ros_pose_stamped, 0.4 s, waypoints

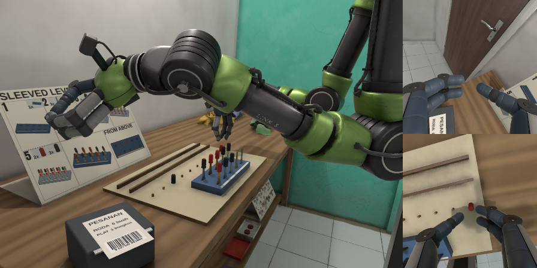R 516 -213 73, 0 0 -100, -14 -99 0, 20, tips 0 -19 146, 12 18 146, -12 18 146. L 509 474 263, 65 57 -51, 75 -58 32, 20, tips 0 19 130, 12 -18 131, -12 -18 130. Base. Camera 109 739 364, 44 -86 -27, -88 -47 4
right_pose: {position: {x: 0.5158, y: -0.2126, z: 0.0729}, orientation: {x: -0.998, y: 0.068, z: 0.002, w: 0.001}}
right_gripper: {position: 0.0204}
right_thumb: {thumb_x: 0.0000, thumb_y: -0.0193, thumb_z: 0.1456}
right_index: {index_x: 0.0115, index_y: 0.0182, index_z: 0.1463}
right_middle: {middle_x: -0.0115, middle_y: 0.0183, middle_z: 0.1462}
left_pose: {position: {x: 0.5090, y: 0.4740, z: 0.2626}, orientation: {x: -0.741, y: -0.452, z: -0.490, w: 0.085}}
left_gripper: {position: 0.0195}
left_thumb: {thumb_x: 0.0000, thumb_y: 0.0189, thumb_z: 0.1298}
left_index: {index_x: 0.0115, index_y: -0.0176, index_z: 0.1308}
left_middle: {middle_x: -0.0115, middle_y: -0.0178, middle_z: 0.1303}
base: {forward: 0.0000, left: 0.0000, turn_left: 0.000}

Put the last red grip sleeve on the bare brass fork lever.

right_pose: {position: {x: 0.5153, y: -0.2124, z: 0.0366}, orientation: {x: -0.998, y: 0.068, z: 0.001, w: 0.001}}
right_gripper: {position: 0.0211}
right_thumb: {thumb_x: 0.0000, thumb_y: -0.0199, thumb_z: 0.1452}
right_index: {index_x: 0.0115, index_y: 0.0181, index_z: 0.1463}
right_middle: {middle_x: -0.0115, middle_y: 0.0187, middle_z: 0.1462}
left_pose: {position: {x: 0.5091, y: 0.4741, z: 0.2624}, orientation: {x: -0.741, y: -0.452, z: -0.490, w: 0.085}}
left_gripper: {position: 0.0197}
left_index: {index_x: 0.0115, index_y: -0.0179, index_z: 0.1308}
left_middle: {middle_x: -0.0115, middle_y: -0.0179, middle_z: 0.1302}
base: {forward: 0.0002, left: -0.0001, turn_left: 0.000}
